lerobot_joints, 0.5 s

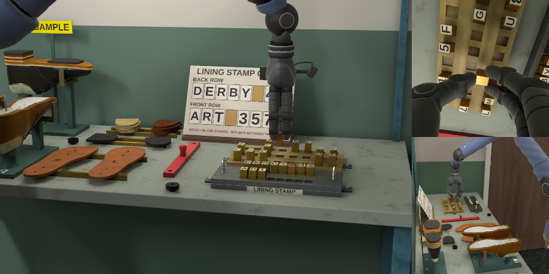R joints -10 130 -28 99 -43 33 -72, 526 -840 891, 1 -1 -100, -100 2 -1, 12, tips 0 -17 177, 15 16 178, -15 18 179. Torso joints 531. Base. Camera -1084 -784 1294, 96 7 -25, 7 -100 -1
{"j1.pos": -10.4, "j2.pos": 130.3, "j3.pos": -28.0, "j4.pos": 98.6, "j5.pos": -43.3, "j6.pos": 32.7, "j7.pos": -72.0, "grip.pos": 8, "thumb_x.pos": 0.0, "thumb_y.pos": -17.3, "thumb_z.pos": 176.6, "index_x.pos": 15.2, "index_y.pos": 16.1, "index_z.pos": 177.7, "middle_x.pos": -15.2, "middle_y.pos": 18.0, "middle_z.pos": 178.5, "t1.pos": 531.1, "forward.pos": 0.0, "left.pos": 0.0, "turn_left.pos": 0.0}

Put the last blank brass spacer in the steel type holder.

{"j1.pos": 4.5, "j2.pos": 132.6, "j3.pos": -42.8, "j4.pos": 109.1, "j5.pos": -40.6, "j6.pos": 28.5, "j7.pos": -76.5, "grip.pos": 0, "thumb_x.pos": 0.0, "thumb_y.pos": -10.5, "thumb_z.pos": 174.6, "index_x.pos": 15.2, "index_y.pos": 13.2, "index_z.pos": 176.7, "middle_x.pos": -15.2, "middle_y.pos": 10.0, "middle_z.pos": 176.5, "t1.pos": 531.1, "forward.pos": 0.1, "left.pos": 0.0, "turn_left.pos": 0.0}
